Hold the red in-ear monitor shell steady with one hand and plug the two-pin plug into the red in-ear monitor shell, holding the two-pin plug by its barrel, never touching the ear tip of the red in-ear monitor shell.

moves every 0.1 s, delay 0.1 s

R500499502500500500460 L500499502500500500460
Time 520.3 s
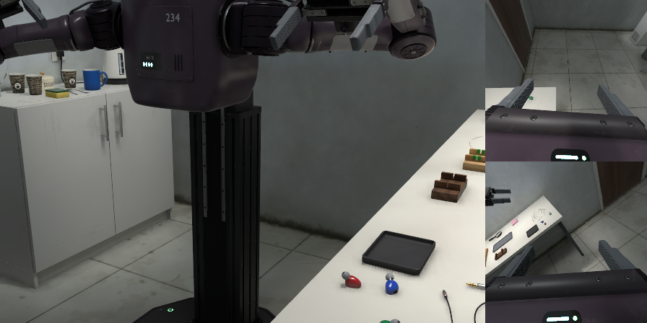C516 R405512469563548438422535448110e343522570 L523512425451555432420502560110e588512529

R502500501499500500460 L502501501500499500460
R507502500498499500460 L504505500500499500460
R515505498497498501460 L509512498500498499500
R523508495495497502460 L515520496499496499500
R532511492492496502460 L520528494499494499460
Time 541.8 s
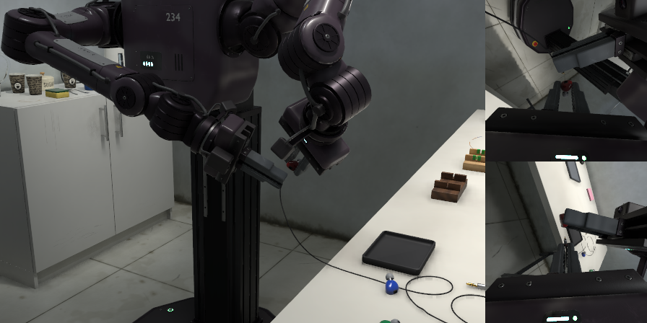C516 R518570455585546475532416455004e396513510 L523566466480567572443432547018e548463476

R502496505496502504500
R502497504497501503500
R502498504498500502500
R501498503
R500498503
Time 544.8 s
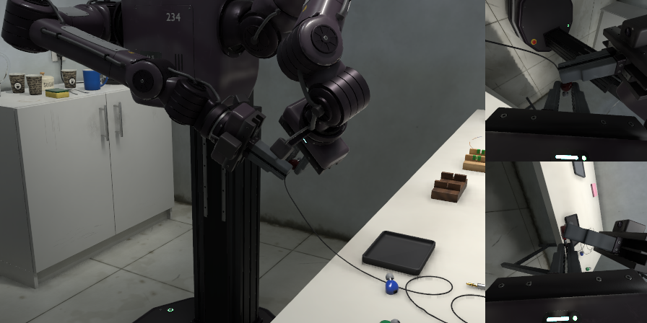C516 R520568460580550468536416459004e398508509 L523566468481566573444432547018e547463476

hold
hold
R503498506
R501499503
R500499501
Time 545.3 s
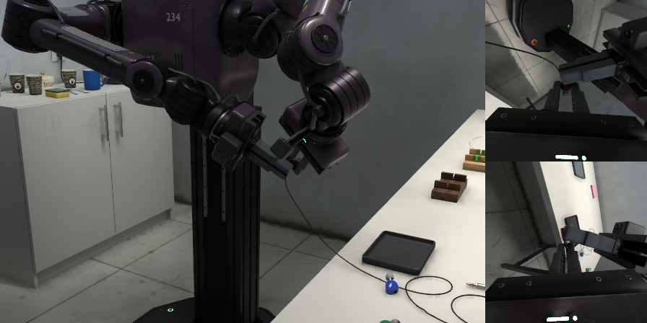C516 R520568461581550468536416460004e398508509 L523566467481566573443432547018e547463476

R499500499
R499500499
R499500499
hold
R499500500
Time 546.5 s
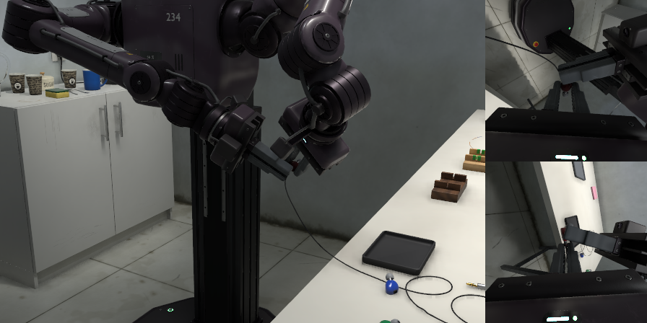C516 R520568459581550471537416459004e398508509 L523566466480567571443433548018e548463476

hold
R498497503
R494495504
R486491506 L500499500500499499500
R477486510 L500499499501497499500
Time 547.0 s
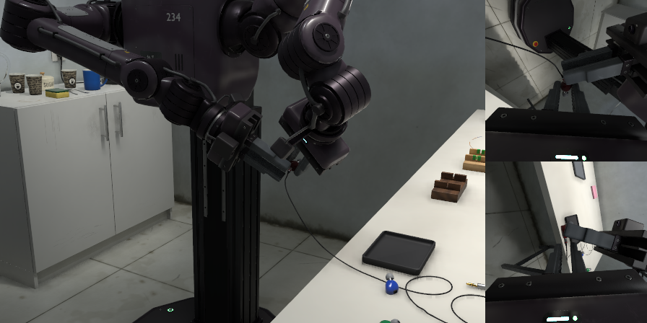C516 R518567460581550470537416459014e397507510 L523566466481567572443433547018e548463476

R468481511500500500526e471482512 L501499495502492497500
R461478510e468479516 L503500491502487495500
R460478509e467481519 L504500487503482493500
R465480508 L505501483504477492500
R474485506 L505502481504475491500
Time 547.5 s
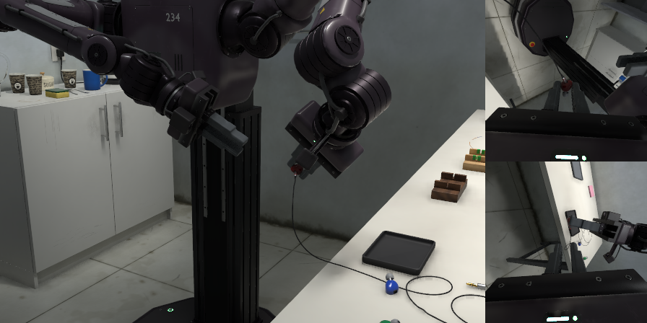C516 R499557465581550470537416459016e380498518 L524566460469566569428437528018e551467475

R483491504 L506502481504475490500
R491495502 L506502481505475490500
R496497502 L505502481505474491500
R499499502 L505503482504474491500e520517509
L505503483505475490500
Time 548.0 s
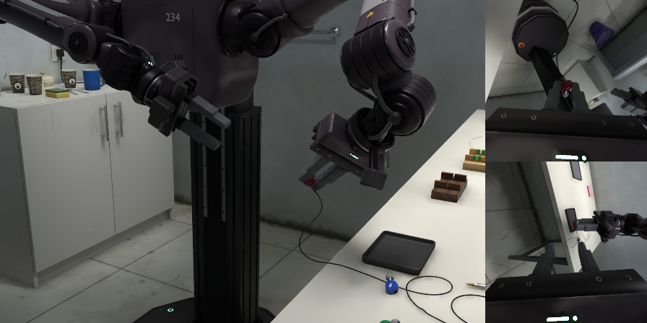C516 R492553465581550470537416459040e373495523 L527568450452567557415449487018e562476478

L505504482505475490500e517516510
L506506479504474490500e516518510
L508507477504474490500e515519509
L509507477505474490500e511515507
L508508478505474490500e509514506
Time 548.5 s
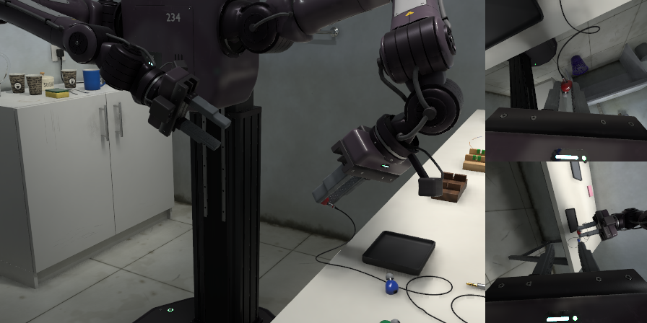C516 R492553466581550470537416459040e373495523 L532572436441573534427470438018e572486485

L508510479504474490500
L508510480504474490500
L508510481504474491500
L508511481505474491500
L509511481505475490500
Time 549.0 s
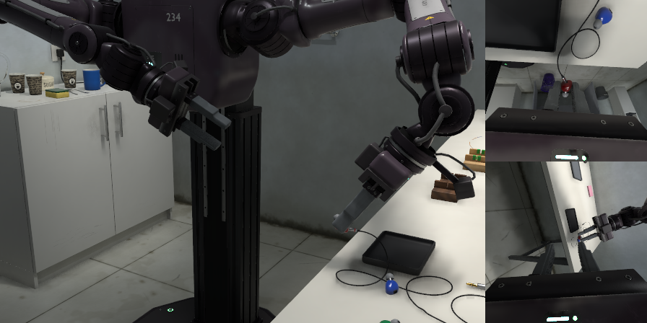C516 R492553466581550470537416459040e373495523 L537578424444582512463488408018e577493489

L509511482504475490500
L507511484504475490500
L503511485504479492500
L499514485502487495500
L496515487501494498500
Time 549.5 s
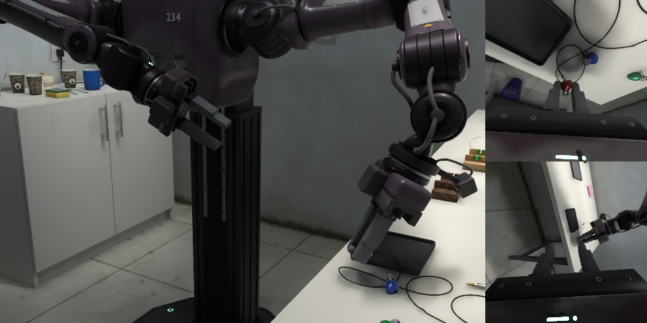C516 R492553466581550470537416459040e373495523 L540585413456590497505499400018e578497489

L494513490
L494510495
L495506498
L498502500
hold
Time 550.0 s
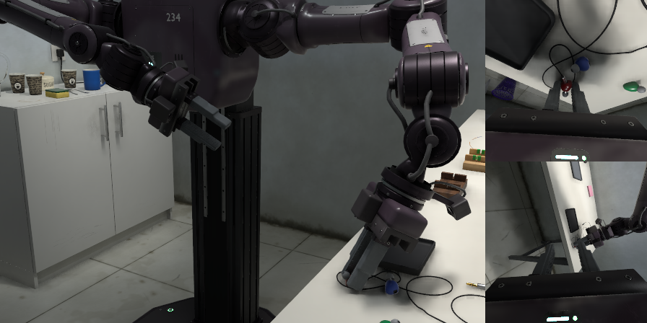C516 R492553466581550470537416459040e373495523 L538591409457590496508500400018e576506484

L499500502
hold
hold
L499500502500500500530
hold
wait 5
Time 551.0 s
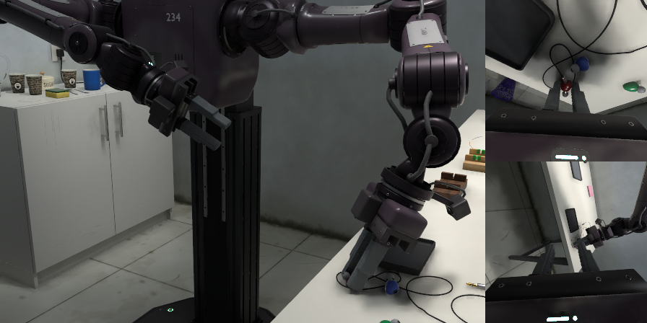C516 R492553466581550470537416459040e373495523 L538591409458590496508500400018e576506483

hold
hold
hold
L500497502
L500493502
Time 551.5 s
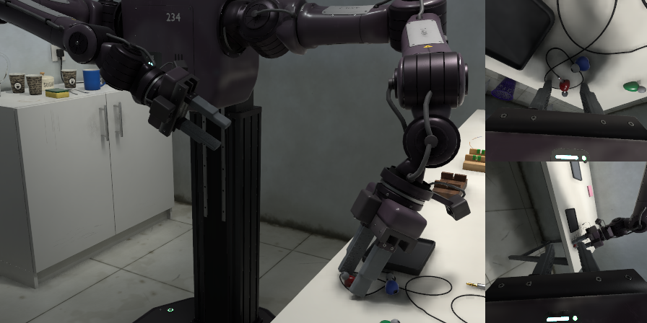C516 R492553466581550470537416459040e373495523 L537591409457590496508500400048e576506483

L500485502
L501477502499500501500
L504471503499500506500
L509469503499500514500
L512470503499500519500
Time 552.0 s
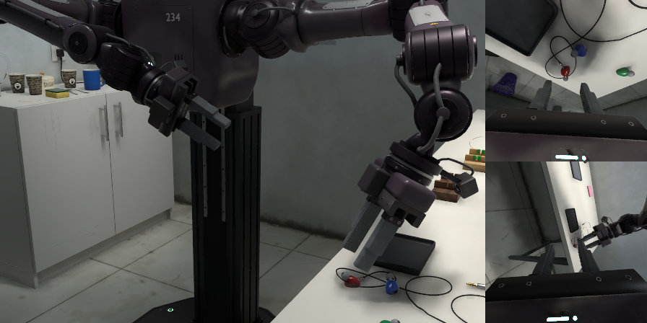C516 R492553466581550470537416459040e373495523 L539580409451587496508499400048e577502486

L511472503499500519500
L509478503499500514500
L505485503499500509500
L502492503499500505500
hold
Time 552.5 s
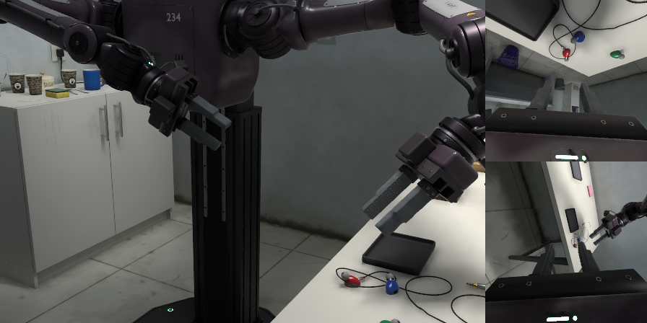C516 R492553466581550470537416459040e373495523 L544569409430571494508500400048e578498489

hold
L499499503
hold
hold
L499499502
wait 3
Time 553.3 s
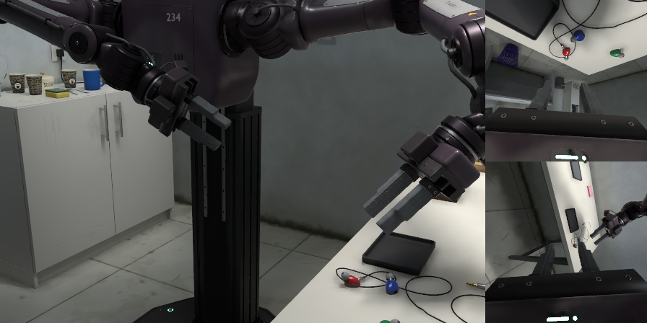C516 R492553466581550470537416459040e373495523 L544568409430571494508499400048e578498489

hold
hold
hold
hold
hold
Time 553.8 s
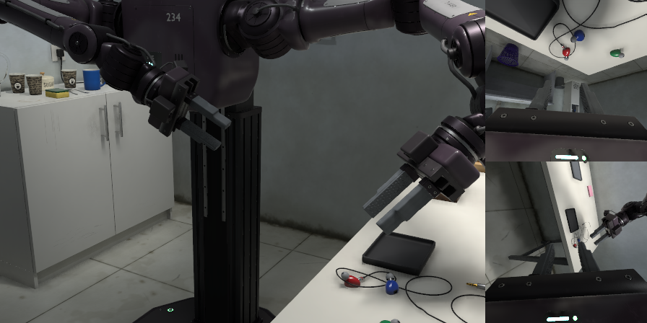C516 R492553466581550470537416459040e373495523 L544568409430571494508499400048e578498489

hold
hold
hold
hold
hold
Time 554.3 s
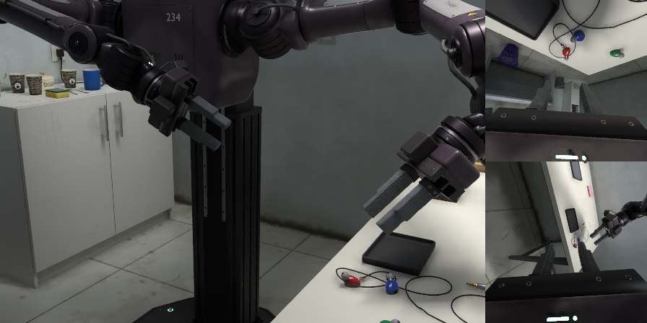C516 R492553466581550470537416459040e373495523 L544568409430571494508499400048e578498489

done
